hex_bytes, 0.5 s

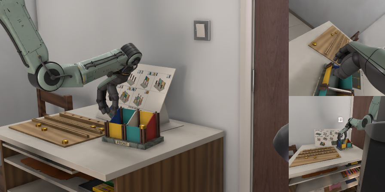R -156 448 1824, 2 100 0, -68 1 73, 30, tips 20 32 149, 31 81 150, 8 81 150, -13 48 79. Base. Camera 581, -1 21 98, 100 4 0

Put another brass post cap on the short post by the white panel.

92FDDD8217FB80B75CBC8800800800800800800800800800800800800800800800
